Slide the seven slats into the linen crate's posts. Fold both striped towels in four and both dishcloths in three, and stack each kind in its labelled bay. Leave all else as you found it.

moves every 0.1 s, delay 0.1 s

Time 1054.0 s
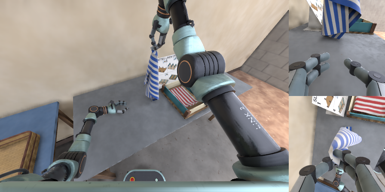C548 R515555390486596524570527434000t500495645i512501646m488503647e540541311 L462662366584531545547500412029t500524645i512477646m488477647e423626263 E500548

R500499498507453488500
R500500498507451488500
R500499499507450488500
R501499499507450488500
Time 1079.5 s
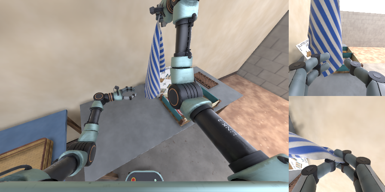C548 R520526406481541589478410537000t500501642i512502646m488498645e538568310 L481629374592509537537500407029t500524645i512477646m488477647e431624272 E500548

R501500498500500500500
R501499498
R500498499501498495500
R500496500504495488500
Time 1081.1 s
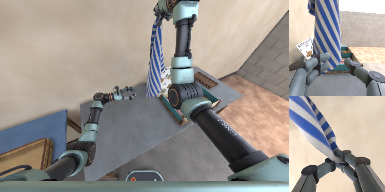C548 R520522407481534592416446502000t500502642i512502646m488498645e538568310 L481629374592509537537500407029t500524645i512477646m488477647e431624272 E500548

R501498499504494482500
R500498499503493482500
R500498500503493481500
R501498499504493482500
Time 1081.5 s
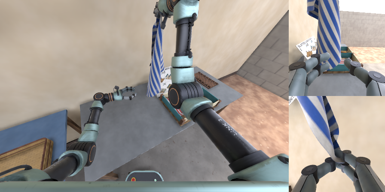C548 R520522408481534592405471491000t500502642i512502646m488498645e538567310 L481629374592509537537500407029t500524645i512477646m488477647e431624272 E500548

R501498499504493482500
R501498499504493482500
R500498499504494482500
R500499499503495485500
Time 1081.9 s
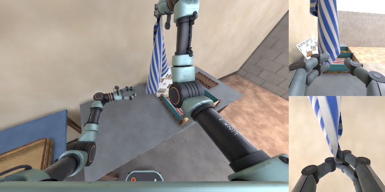C548 R520521408480534592402497480000t500502642i512502646m488498645e539567311 L481629374592509537537500407029t500524645i512477646m488477647e431624272 E500548

R500499499503496489500
R500499498502497492500
R501499498501498495500
hold
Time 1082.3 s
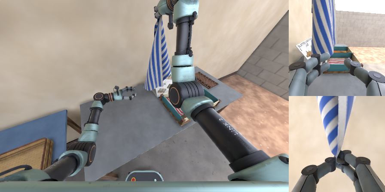C548 R520521408481534592404515475000t500502642i512502647m488498645e538567310 L481629374592509537537500407029t500524645i512477646m488477647e431624272 E500548

hold
hold
hold
hold
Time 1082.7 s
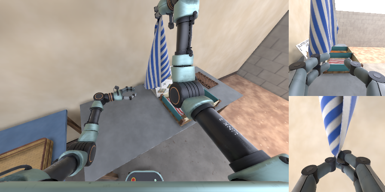C548 R520521408481534592405517474000t500502642i512502647m488498645e539567311 L481629374592509537537500407029t500524645i512477646m488477647e431624272 E500548

hold
hold
hold
hold
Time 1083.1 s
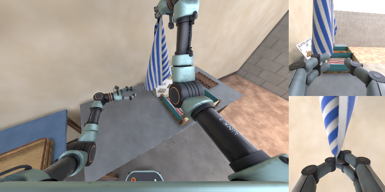C548 R520521408481534592405517474000t500502642i512502647m488498645e539567311 L481629374592509537537500407029t500524645i512477646m488477647e431624272 E500548

hold
hold
hold
hold
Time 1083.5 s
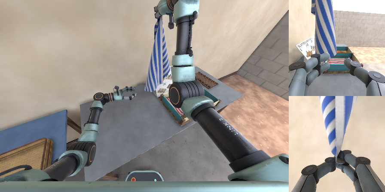C548 R520521408481534592405517474000t500502642i512502647m488498645e539567311 L481629374592509537537500407029t500524645i512477646m488477647e431624272 E500548

hold
hold
hold
hold
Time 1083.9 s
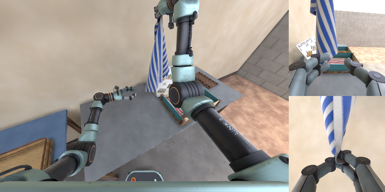C548 R520521408481534592405517474000t500502642i512502647m488498645e539567311 L481629374592509537537500407029t500524645i512477646m488477647e431624272 E500548

hold
hold
hold
hold
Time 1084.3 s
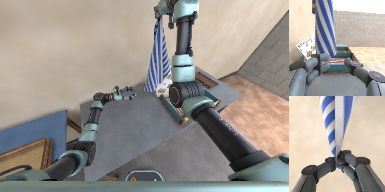C548 R520521408481534592405517474000t500502642i512502647m488498645e539567311 L481629374592509537537500407029t500524645i512477646m488477647e431624272 E500548

hold
hold
hold
hold
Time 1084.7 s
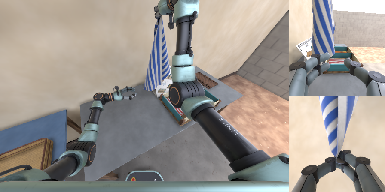C548 R520521408481534592405517474000t500502642i512502647m488498645e539567311 L481629374592509537537500407029t500524645i512477646m488477647e431624272 E500548

hold
hold
hold
hold
